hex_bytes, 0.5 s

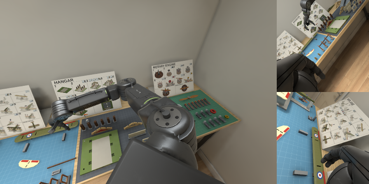R -421 510 286, -2 100 3, -97 -2 25, 70, tips 12 -2 105, 20 80 105, 6 80 106, -8 34 55, -18 32 50. L -422 408 -374, 0 100 0, 6 0 -100, 22, tips 12 -15 104, 13 -64 105, 5 -37 62, -8 -34 55, -18 -33 50. Base. Head -63 41. Camera 1451, 0 66 75, 100 0 0

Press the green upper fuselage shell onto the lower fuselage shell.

34A38984A7B17E7B8F223800800800800800800800800800800800800800800800800800800800800800B76800800800800800800800800800800800800800800800800800800800800
